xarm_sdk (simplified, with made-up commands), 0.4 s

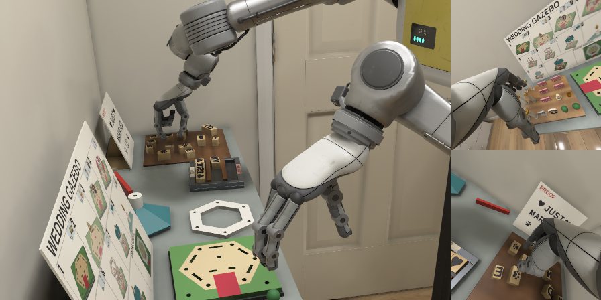R 469 -620 72, 0 5 -100, 96 -28 -1, 17, tips 15 27 134, 17 74 136, 7 47 80, -11 43 71. L 552 200 218, 0 0 -100, -100 0 0, 104, tips 9 10 133, 25 -112 135, 6 -113 135, -11 -113 131. Base. Camera 866 688 596, -36 -84 -39, -91 41 -5
right.set_servo_cartesian([469.0, -619.9, 71.6, -179.2, -2.8, 73.4])
right.set_gripper_position(141)
right.move_thumb(14.8, 27.3, 133.9)
right.move_index(16.8, 74.4, 135.7)
right.move_middle(6.6, 47.1, 80.2)
right.move_ring(-10.8, 43.5, 71.2)
left.set_servo_cartesian([552.0, 199.8, 217.8, 179.9, -0.1, -90.0])
left.set_gripper_position(850)
left.move_thumb(8.8, 9.9, 133.1)
left.move_index(24.9, -112.4, 134.9)
left.move_middle(6.5, -112.6, 135.3)
left.move_ring(-11.3, -113.2, 131.3)
base.move(0.0, 0.0, 0.0)

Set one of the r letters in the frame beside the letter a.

right.set_servo_cartesian([506.2, -703.3, 65.0, -180.0, -11.3, 76.1])
right.set_gripper_position(142)
right.move_thumb(15.1, 28.0, 133.9)
right.move_index(16.6, 73.6, 135.6)
right.move_middle(6.2, 47.3, 79.8)
right.move_ring(-10.8, 43.5, 70.6)
left.set_servo_cartesian([551.6, 198.4, 218.1, 179.9, 0.0, -90.0])
base.move(0.0, 0.1, 0.0)
